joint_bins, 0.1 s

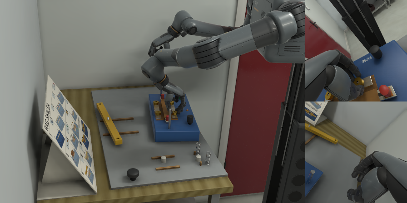R joints -12 43 -5 129 26 -71 26, 480 -331 208, 0 -1 -100, 100 -1 0, 27, tips 17 25 123, 25 68 124, 6 69 124, -13 40 66. L joints 68 23 -86 79 111 -76 -104, 427 -27 90, 1 0 -100, 96 27 1, 16, tips 18 -31 123, 25 -64 124, 6 -63 124, -13 -42 57. Torso joints 851. Base. Camera 591 1430 840, -4 -90 -44, -100 3 3

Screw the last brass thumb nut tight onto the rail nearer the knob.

128 128 128 128 128 128 128 72 128 128 128 128 128 128 128 128 128 128 128 128 131 116 124 119 120 110 99 4 128 128 128 128 128 128 128 128 128 128 128 128 128 128 128 128
